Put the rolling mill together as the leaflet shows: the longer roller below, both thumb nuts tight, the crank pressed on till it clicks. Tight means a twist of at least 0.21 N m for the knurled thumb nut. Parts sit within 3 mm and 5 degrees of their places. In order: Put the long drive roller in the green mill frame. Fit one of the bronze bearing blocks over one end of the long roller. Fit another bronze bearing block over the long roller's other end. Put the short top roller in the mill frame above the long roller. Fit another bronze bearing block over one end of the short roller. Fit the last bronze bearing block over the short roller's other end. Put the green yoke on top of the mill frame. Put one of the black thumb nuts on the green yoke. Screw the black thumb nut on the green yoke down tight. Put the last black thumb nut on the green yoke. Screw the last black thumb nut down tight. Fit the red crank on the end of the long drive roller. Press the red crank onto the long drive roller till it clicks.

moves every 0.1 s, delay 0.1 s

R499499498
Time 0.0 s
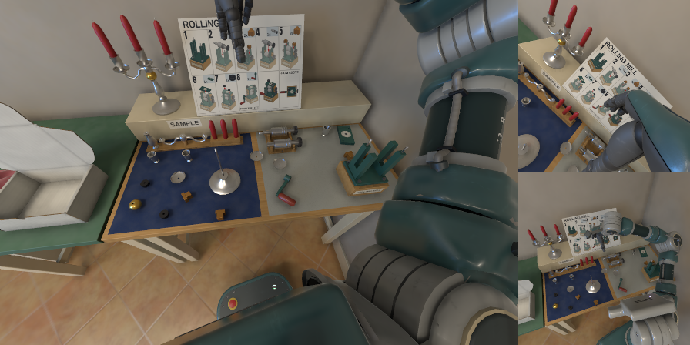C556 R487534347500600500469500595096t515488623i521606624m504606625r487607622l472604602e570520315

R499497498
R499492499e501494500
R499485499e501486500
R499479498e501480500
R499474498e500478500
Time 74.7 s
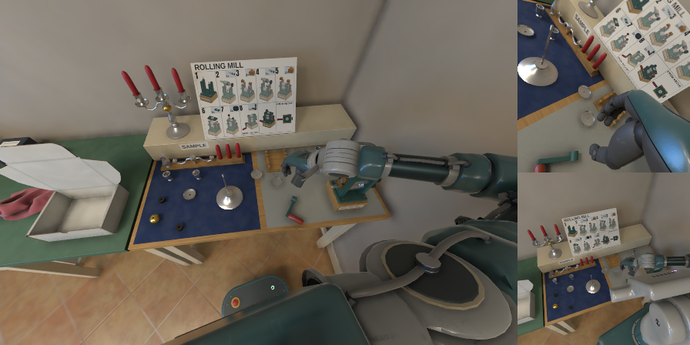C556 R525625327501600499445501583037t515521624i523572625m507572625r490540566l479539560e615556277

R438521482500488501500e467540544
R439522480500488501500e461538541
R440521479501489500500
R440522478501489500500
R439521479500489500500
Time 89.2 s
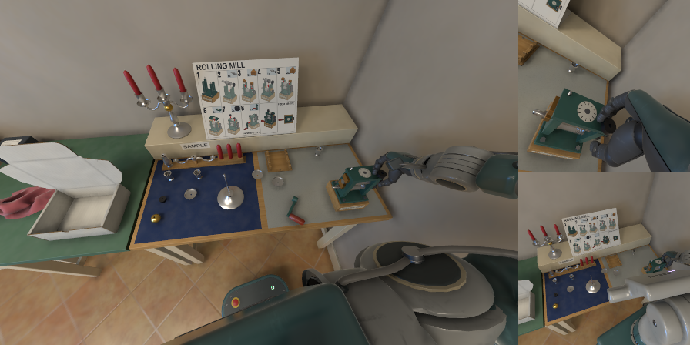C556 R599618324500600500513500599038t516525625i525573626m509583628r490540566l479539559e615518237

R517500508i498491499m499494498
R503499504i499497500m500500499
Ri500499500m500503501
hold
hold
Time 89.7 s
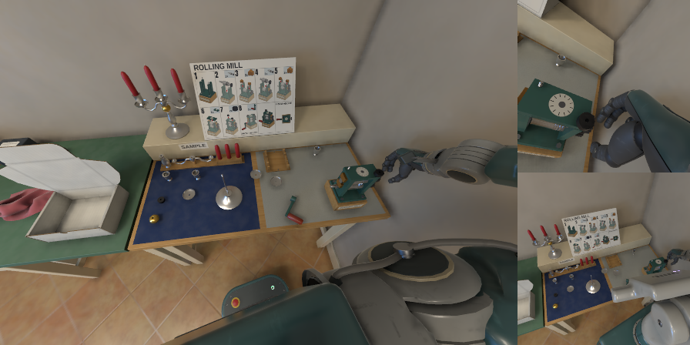C556 R607618328501600499514501599030t515524625i523569625m506569624r490540566l479539559e612515242

hold
R499500500
hold
hold
R497499502
R493499512
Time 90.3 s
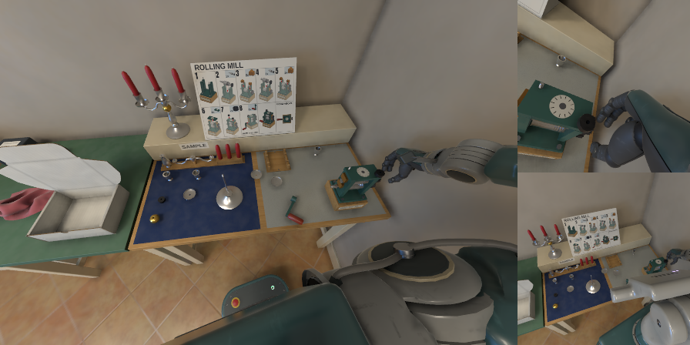C556 R607618328501600499514501599031t515524625i524569625m506570625r490540566l479539559e612515242

R487500521500500501500
R476500519
R468500509
R465499495t508506500
R467499483501500501500t515509500
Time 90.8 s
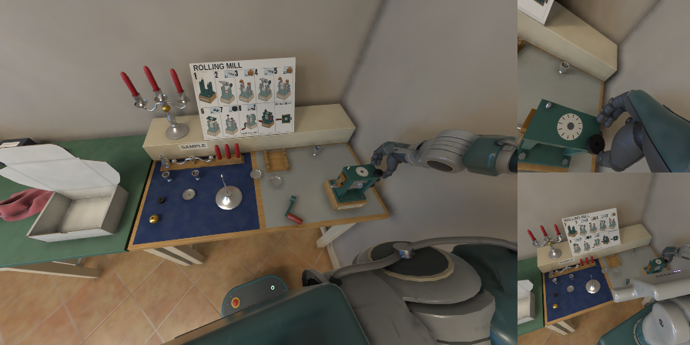C556 R597619334500600499514501599040t501515624i524569625m506570625r490540566l479539559e613519247

R485499475t515512499
R505501472t503503500
R523501478t499499500
R533501489
R538502502m498491498
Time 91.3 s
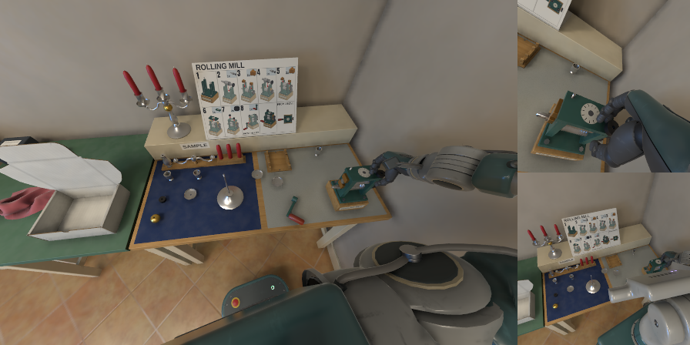C556 R597618324499600500513500599036t516525624i524569625m509582627r490540566l479539559e615518238

R531502513i499499500m497483497
R513501521i497492499
R492498527m500499500
R475498521i500499500
R467499509m500503500
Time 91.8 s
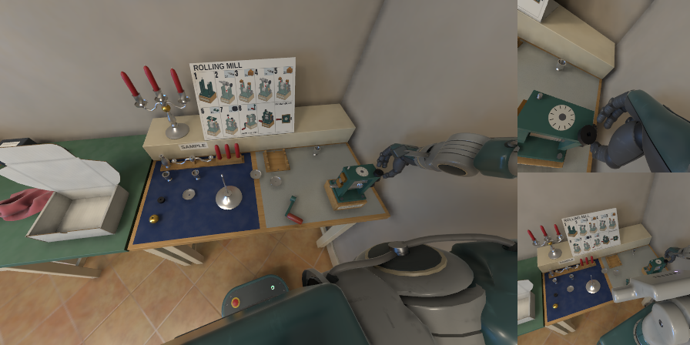C556 R603619333500600499515501599032t513522624i523569625m506568625r490540566l479539559e612515247

R464499495m500502500
R467499483t514508501
R485500476t514511501
R506501472t503503500
R523501478
